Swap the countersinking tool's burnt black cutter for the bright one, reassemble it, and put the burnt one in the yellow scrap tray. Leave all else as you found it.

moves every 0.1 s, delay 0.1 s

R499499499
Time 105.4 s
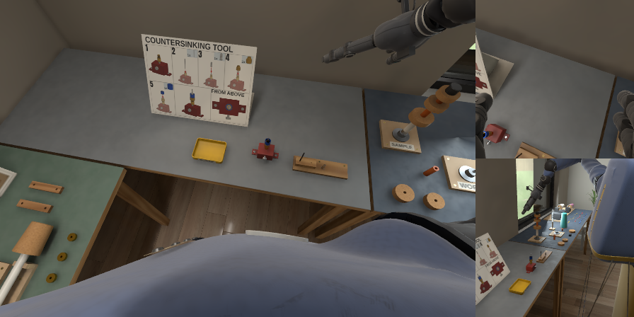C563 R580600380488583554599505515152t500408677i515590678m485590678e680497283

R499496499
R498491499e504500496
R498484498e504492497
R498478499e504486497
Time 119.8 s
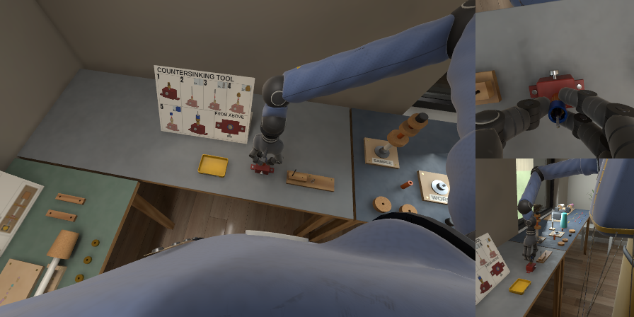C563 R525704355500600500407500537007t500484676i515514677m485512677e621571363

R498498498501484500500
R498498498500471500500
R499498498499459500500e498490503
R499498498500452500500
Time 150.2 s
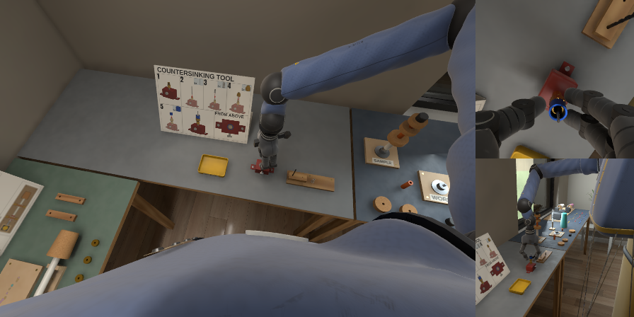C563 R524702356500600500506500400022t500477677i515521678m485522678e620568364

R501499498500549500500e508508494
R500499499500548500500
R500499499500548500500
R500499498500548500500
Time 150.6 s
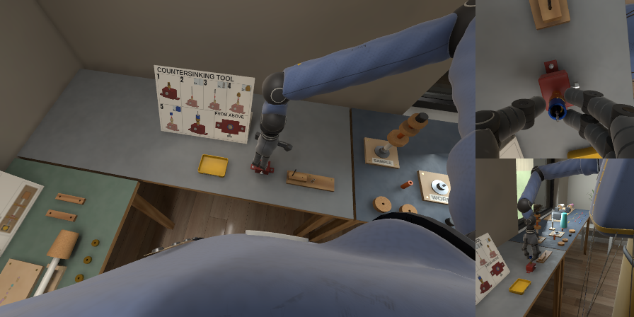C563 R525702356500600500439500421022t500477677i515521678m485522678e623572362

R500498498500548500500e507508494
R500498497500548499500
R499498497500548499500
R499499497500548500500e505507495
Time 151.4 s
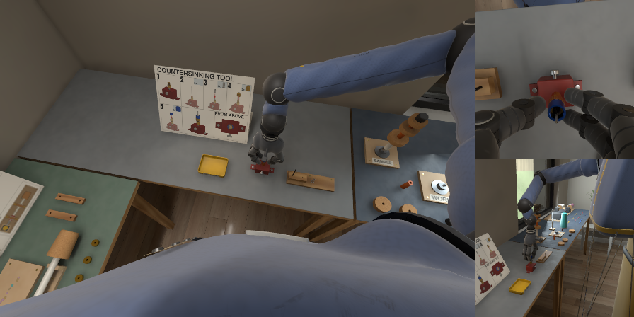C563 R525702355500600500413500549022t500477677i515521678m485522678e626579358

R498498498500549500500
R498499498500549500500e503506496
R498499499500548499500t500501500m500498500
R498499498500538500500t500505500i500495500m500494500
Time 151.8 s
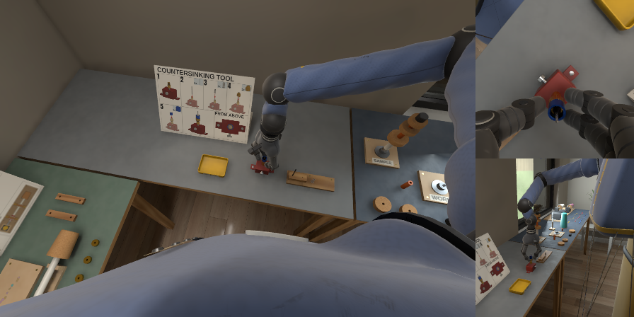C563 R525702355500600500467500594021t500477677i515521678m485521678e626582357

R498499498500524500500
R499498499501512500500t500505500i500495500m500494500
Rt500502500i500495500m500499499
Rt500500499i500495500
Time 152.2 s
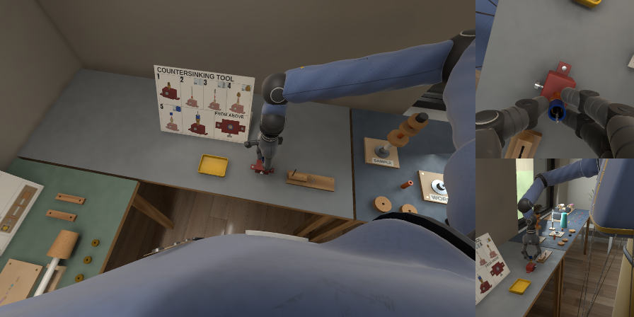C563 R525701355500600500489500599013t500481677i515516678m485517679e626584356

Rt500502499i500499500m500498499
Rt500506498i500498499m500494499
R499499498500496500500t500509497i500496498m500492498
R499499498500491500500
R500499499500479500500
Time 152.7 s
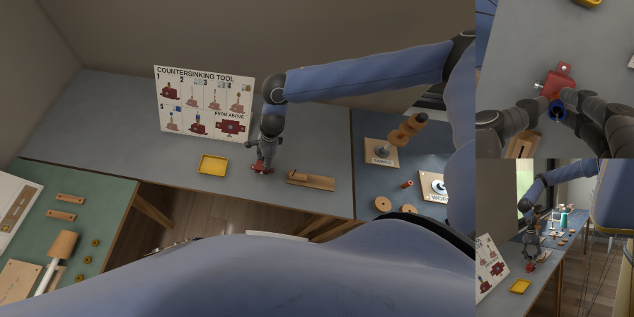C563 R525702355500600500485500599010t500483676i515515678m485516678e626584356

R500499500500464500500i500496498e500492502
R500498500500454500500i500495498
R500498500500451500500t500508497m500493498
R500499500500451500500t500510496i500494497m500493497e499492502
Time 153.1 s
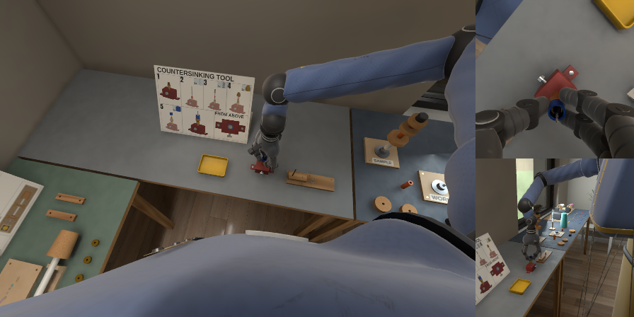C563 R525701355500600500436500577009t500483676i515514678m485515678e626581358

R499499500500452499500
R499498501500452500500i500494498
R499498501500451500500e500492502
R499498501500451500500
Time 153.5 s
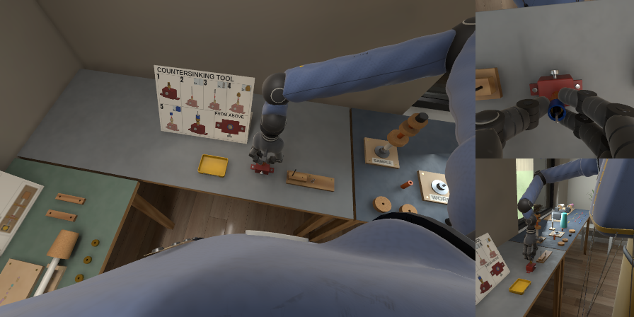C563 R525702355500600500401500516009t500483676i515514677m485514678e625577359

R498498501500451500500e497490504
R498499501500452500500
R498498500500452500500
R497498500500452500500e498492503
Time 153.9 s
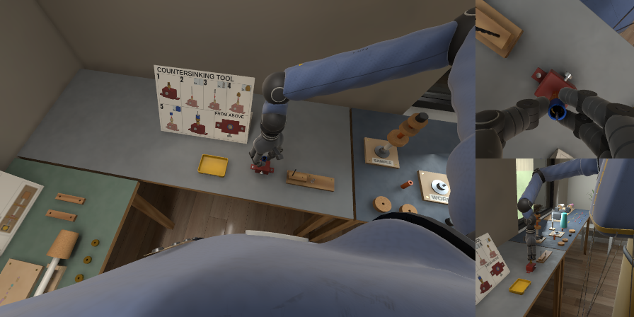C563 R525702356500600500415500447009t500483676i515514678m485514678e623573361

R497499500500451500500
R497499500500451500500e498490504
R497498500500452500500
R497498499500452500500e497490504
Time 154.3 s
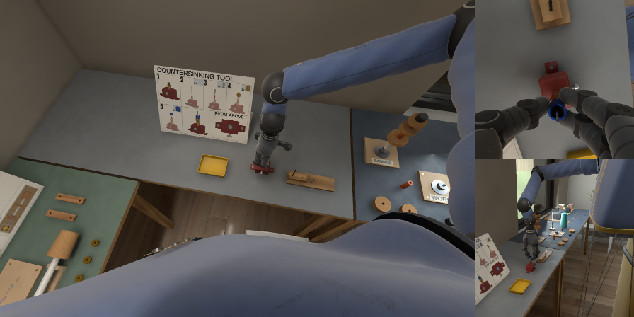C563 R525702356500600500471500404008t500483676i515515678m485514678e621569364

R497499499500451500500
R497499499500451500500e497490504
R497499498500451500500
R498498498500451500500e497488504
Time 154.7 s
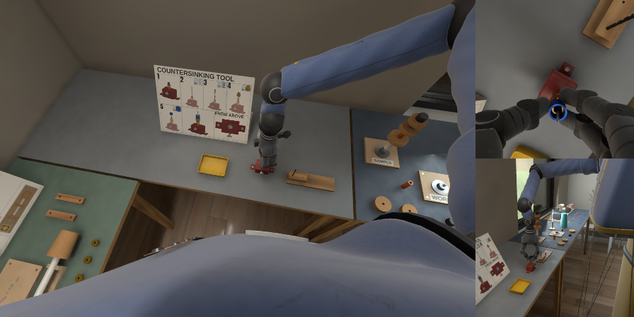C563 R524702356500600500541500409008t500484676i515515678m485515678e618565366

R498498498500450500500
R498498498500449500500
R499498498500450500500e497489503
R499497498500463500500
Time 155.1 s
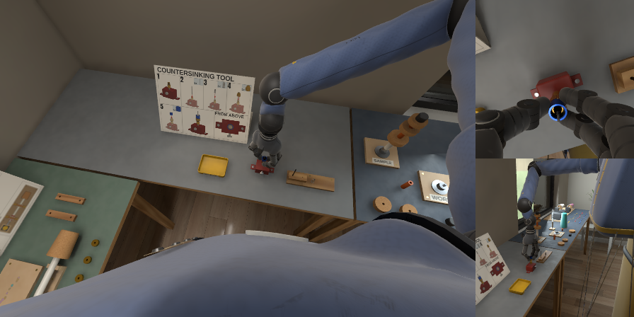C563 R524701356500600500592500461008t500484676i515515678m485515678e615560368

R499498498500482500500i500493497m500493498
hold
hold
R499498499
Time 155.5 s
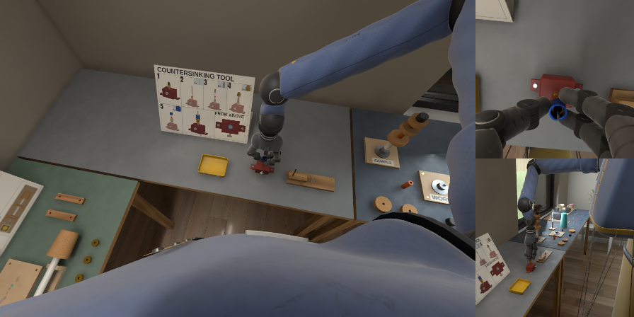C563 R524701355500600500599500485008t500484676i515514677m485515678e615559368

R499494499
R499489499
R499485499
R499482499
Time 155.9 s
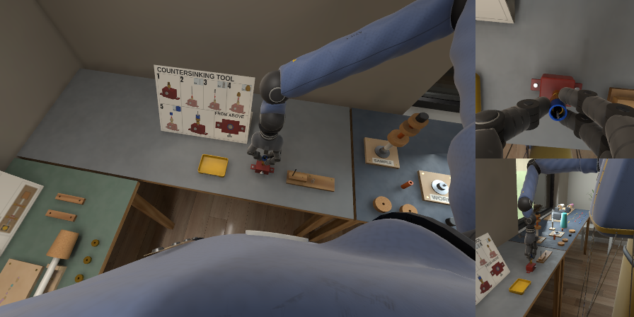C563 R524698355500600500599500485008t500484676i515514677m485515678e615557368

R499476499
R498471499500501500500e506479499
R496475498500508500500
R491482498500514499500
